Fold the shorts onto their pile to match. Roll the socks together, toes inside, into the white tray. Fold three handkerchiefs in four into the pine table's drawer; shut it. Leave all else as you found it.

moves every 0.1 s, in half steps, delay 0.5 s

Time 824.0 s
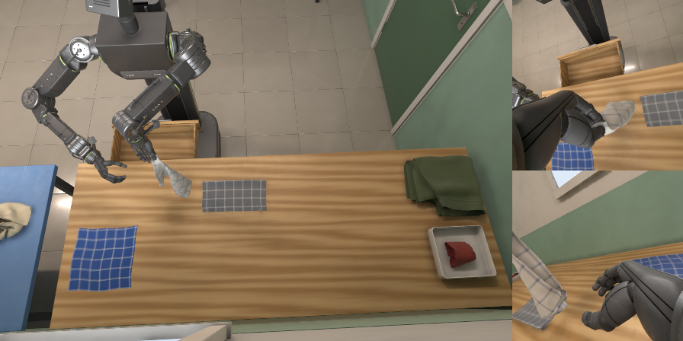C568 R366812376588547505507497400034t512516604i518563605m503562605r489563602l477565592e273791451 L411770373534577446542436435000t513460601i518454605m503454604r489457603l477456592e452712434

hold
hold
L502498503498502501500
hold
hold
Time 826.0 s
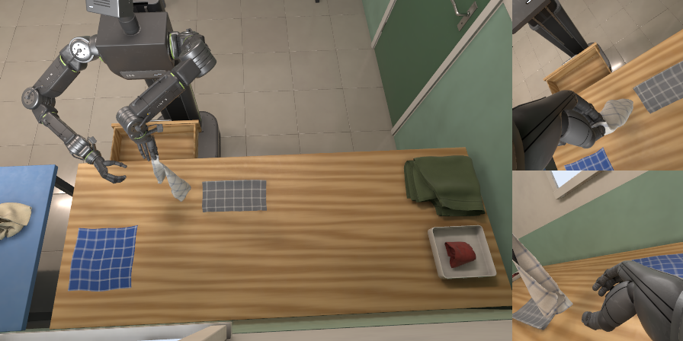C568 R366812376588547505507497400034t512516604i518563605m503562605r489563602l477565592e273791451 L411769373516575436519434427000t513460601i518454605m503454604r489457603l477456592e456712436

hold
R504502500501498497500t500501500i500499500r500499500l500499500 L501498502500506500500
R509504495500496493500e506494487 L502498503500512500500
R513508490503494489500 L502498503499516498500
R515508486503492486500r500499500l500499500 L504498502497520499500e506498501
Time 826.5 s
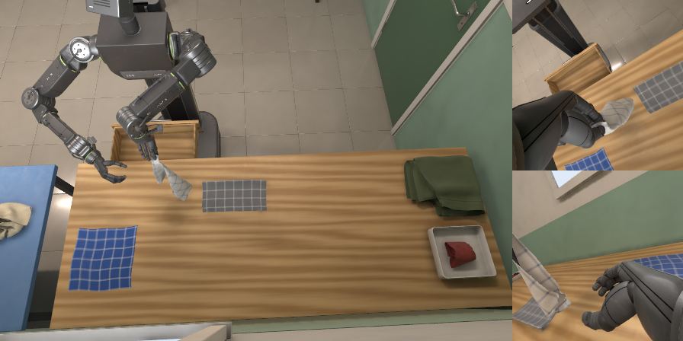C568 R366812376588547505507497400034t512516604i518563605m503562605r489563602l477565592e273791451 L411769373516575436519434427000t513460601i518454605m503454604r489457603l477456592e456712436

R517510482503490486500t500501500i500499500m500499500 L504498502497522499500
R519512481505490485500e533532485 L504496502498526501500
R521512480504490483500t501505499i500497499m500498499e540542485 L505496504498526501500
R521512480504488483500t501500500i500499500m500499500r500499500l500499500e545548489 L507496503498528501500
R521512480503488482500t500501500e552552489 L506498501497528499500e506498506
R521512480505488481500t500499500m500501500 L504498502497528499500e500490507
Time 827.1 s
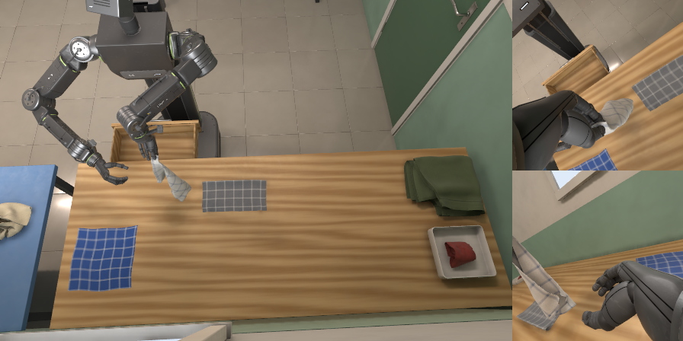C568 R368813375591541509511498401033t512516604i518562605m503562605r489562602l477564592e276792448 L411769373510575435511434426000t513460601i518454605m503454604r489457603l477456592e457711436

R519512481505488481500m500499500 L504496502499528498500
R518510484504490483500m500499500 L502496503500526500500
R517510485502490485500 L504496502498524501500
R518510487503492486500t500501500i500499500r500499500l500499500 L504498502498520501500
R514508489503492489500t500504500i500497500m500499500 L504498502497516499500
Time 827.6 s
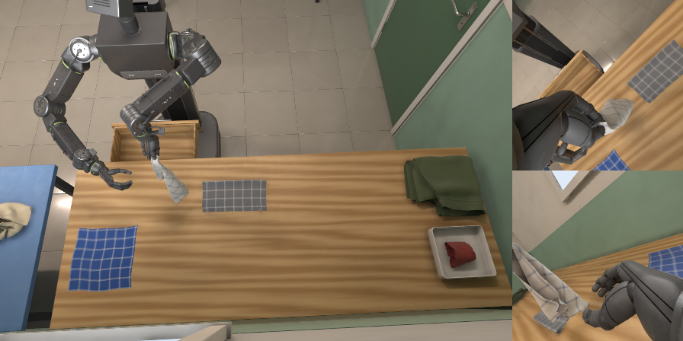C568 R372816371593531518519499402029t513518604i518560605m503561605r489561602l477563592e283800446 L411769372498574433498433426000t513460601i518454605m503454604r489457603l477456592e460712437

R512506493502494492500t500501500i500499500 L502498503499514498500
R507502496 L501498502
R503500498501500497500i500501500
Rm500501500
hold
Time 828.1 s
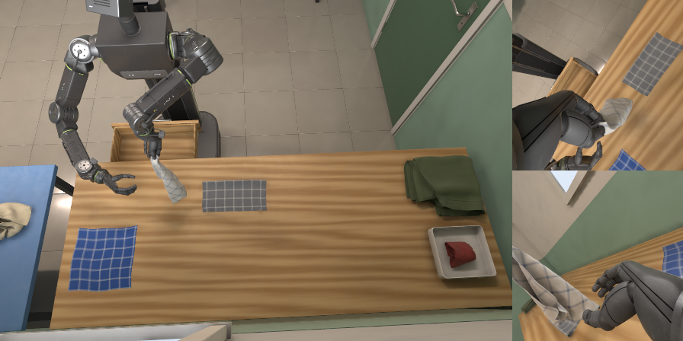C568 R376818367595518526527500404029t513518604i518560605m503560605r489561602l477563592e293807444 L411768372486573434485432428000t513460601i518454605m503454604r489457603l477456592e462711438

hold
hold
hold
hold
hold
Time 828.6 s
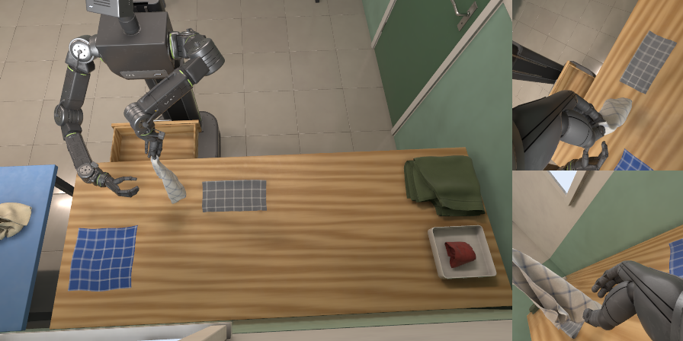C568 R377819365595514529529500404027t513519604i518559605m503559605r489560602l477562592e297809443 L411768372482573434480432429000t513460601i518454605m503454604r489457603l477456592e462712438

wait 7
R506492510500502500500
R513484518500506500500i500499500
R520476525499510498500i500499500m500499500
R524470532499512498500i500500499
R528466537501514497500i500501500
R529464539501514497500t500499500i500501500
R531464539501516497500t500500501
R533464538501516497500
R538466538501516497500i500499500
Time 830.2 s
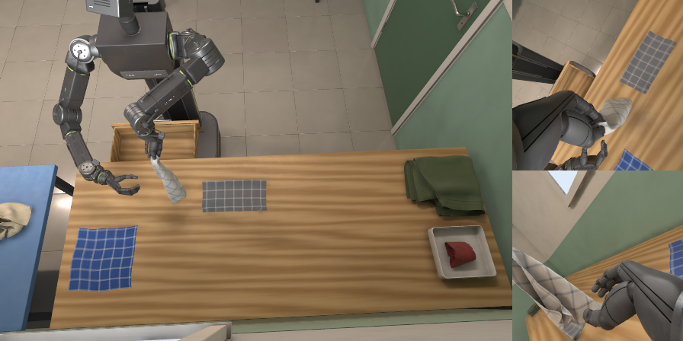C568 R379817367596514526526500404027t513519604i518559605m503560605r489560602l477562592e295809444 L411768372482573434480432429000t513460601i518454605m503454604r489457603l477456592e462712438

R537466534500516496500t500502500r500499500l500499500e464390442
R534472528500514496500t500501500e480382433
R527482521501514497500e498398440 Le497496502
R526494512500512500500e511430453
R529498508501506502500e519464467
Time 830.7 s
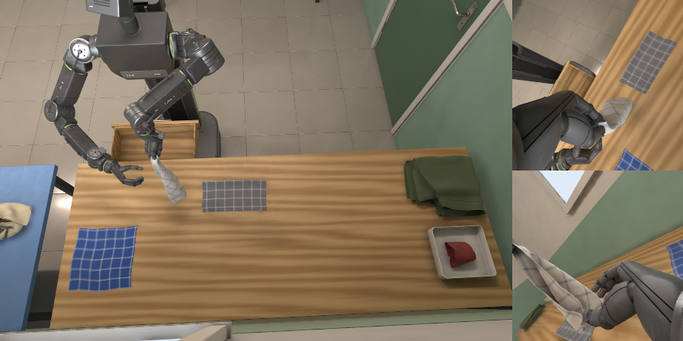C568 R385810374598513515515500401028t513519605i518560605m503559605r489560602l477562592e288804446 L411768372482573434480432429000t513460601i518454605m503454604r489457603l477456592e462712438

R532498506
R535498507
R535496504
R536496506
R535498504
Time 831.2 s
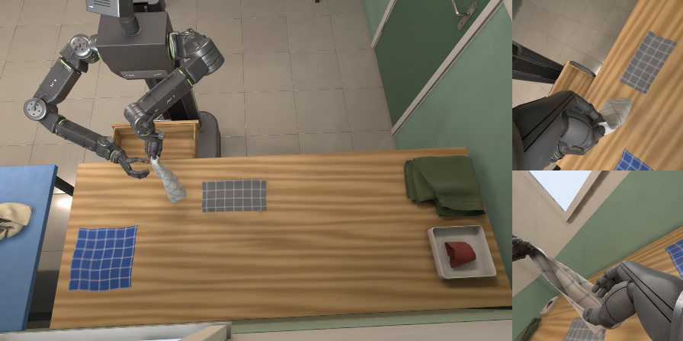C568 R392805379599510504504500400026t513520605i518559605m503559605r489559602l477561592e284783434 L411768372482573434480432430000t513460601i518454605m503454604r489457603l477456592e462711438

R534496505
R531498504
R528498504
R523498502
R518498503
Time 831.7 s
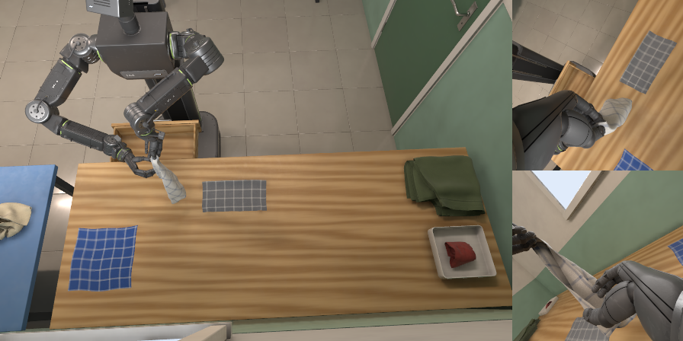C568 R399805380599510504504500400026t513520605i518559605m503559605r489559602l477561592e289781429 L411768372482573434480432429000t513460601i518454605m503454604r489457603l477456592e462711438

hold
hold
hold
hold
hold
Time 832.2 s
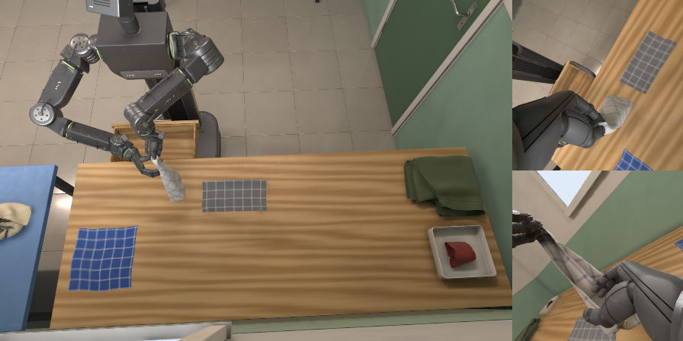C568 R405804380599510504504500400026t513520605i518559605m503559605r489559602l477561592e294780425 L411768372482573434480432429000t513460601i518454605m503454604r489457603l477456592e462711438

hold
hold
hold
hold
hold
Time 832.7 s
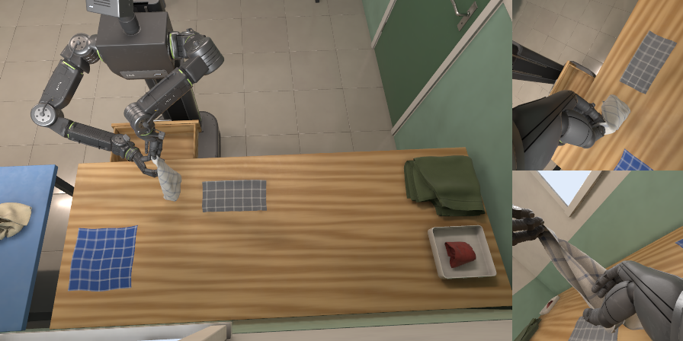C568 R407804380599510504504500400026t513520605i518559605m503559605r489559602l477561592e295780425 L411768372482573434480432429000t513460601i518454605m503454604r489457603l477456592e462711438

hold
hold
hold
hold
hold
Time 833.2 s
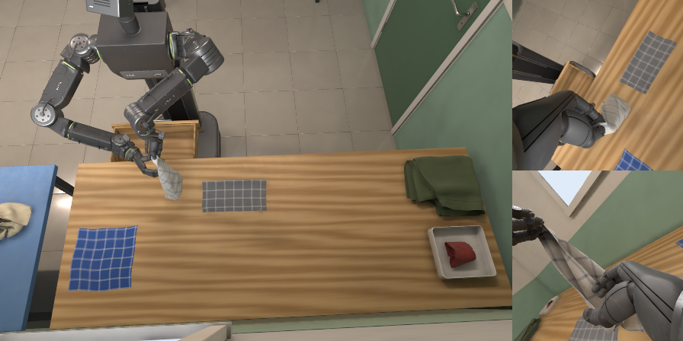C568 R407804380599511504504500400026t513520605i518559605m503559605r489559602l477561592e295780425 L411768372482573434480432429000t513460601i518454605m503454604r489457603l477456592e462711438

hold
hold
hold
hold
hold
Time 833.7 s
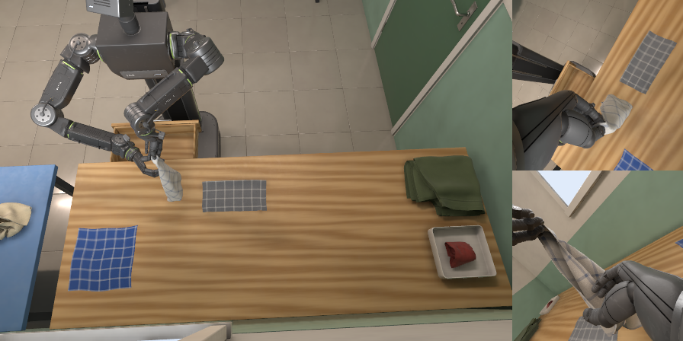C568 R407804380599511504504500400026t513520605i518559605m503559605r489559602l477561592e295780425 L411768372482573434480432429000t513460601i518454605m503454604r489457603l477456592e462711438

hold
hold
hold
hold
hold
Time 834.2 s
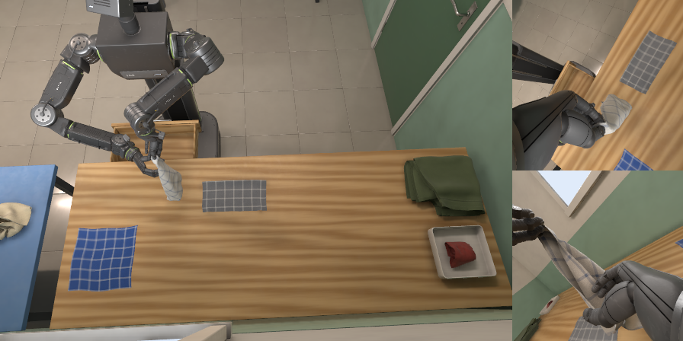C568 R407804380599511504504500400026t513520605i518559605m503559605r489559602l477561592e295780425 L411768372482573434480432429000t513460601i518454605m503454604r489457603l477456592e462711438

hold
R501502502
R501508502
R499516503
R499520503
R499522503
R498522501
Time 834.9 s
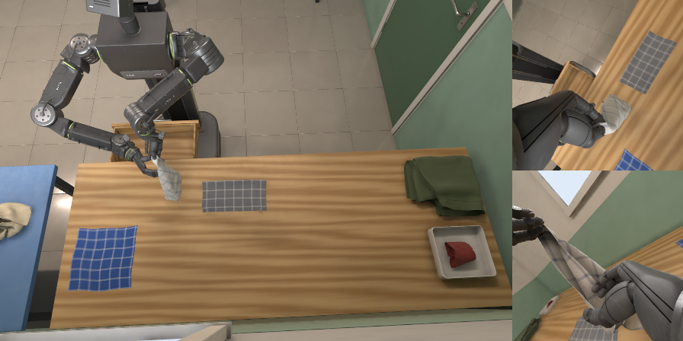C568 R407804380599511504504500400026t513520605i518559605m503559605r489559602l477561592e295780425 L411768372482573434480432429000t513460601i518454605m503454604r489457603l477456592e462711438

R499522503
R499524503
R499524503
R497524502
R497524502
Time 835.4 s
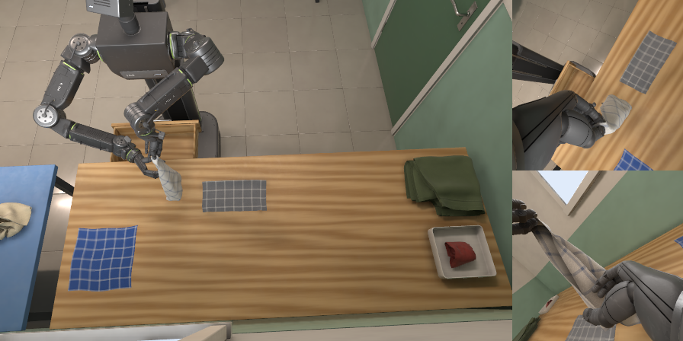C568 R406808380599510504504500400026t513520605i518559605m503559605r489559602l477561592e296783426 L411768372482573434480432429000t513460601i518454605m503454604r489457603l477456592e462711438

R497526502
R498524504
R498522504
R498518504
R498514504
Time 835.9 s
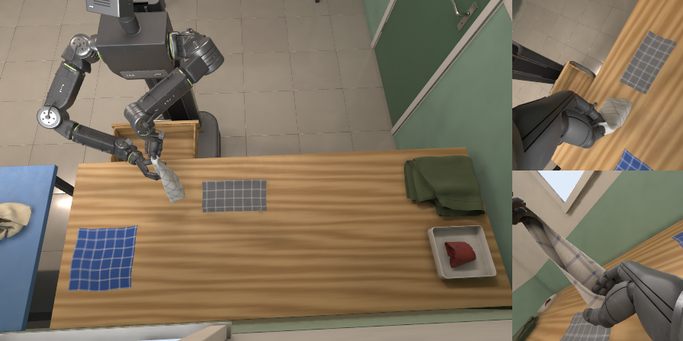C568 R406814380599510504504500400026t513520605i518559605m503559605r489559602l477561592e296789428 L411768372482573434480432429000t513460601i518454605m503454604r489457603l477456592e462711438

R499508503
hold
hold
hold
hold
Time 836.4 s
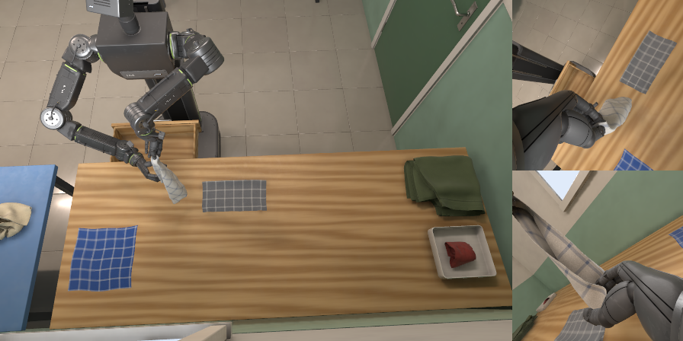C568 R405818381599511504504500400026t513520605i518559605m503559605r489559602l477561592e297792429 L411768372482573434480432429000t513460601i518454605m503454604r489457603l477456592e462711438

hold
hold
hold
hold
hold
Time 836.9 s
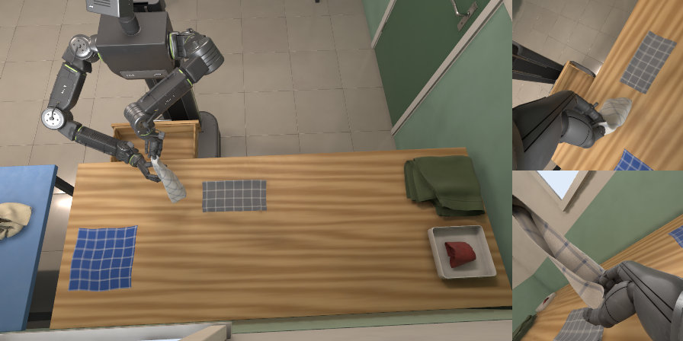C568 R405819381599511504504500400026t513520605i518559605m503559605r489559602l477561592e297793430 L411768372482573434480432429000t513460601i518454605m503454604r489457603l477456592e462711438

hold
hold
hold
hold
hold
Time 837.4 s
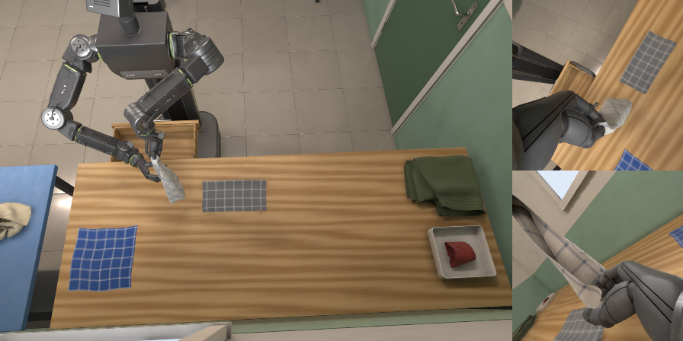C568 R405819381599511504504500400026t513520605i518559605m503559605r489559602l477561592e297793430 L411768372482573434480432429000t513460601i518454605m503454604r489457603l477456592e462711438

Rt500501500i500498500m500498500r500499500l500498500
R501498502t500506499m500499500
R500498500t500503500m500498500r500498500l500498500
R502498499t500503499r500494500l500495500
R502498499t500506498i500497499m500498499r500494500l500494500
R502498499t500499500i500499500m500499500r500497500l500497500
R502498499t500503500i500498500r500498500l500498500
R503498498t500498501i500500501m500499501
R503498498t500503500i500496500m500496500r500498500l500498500
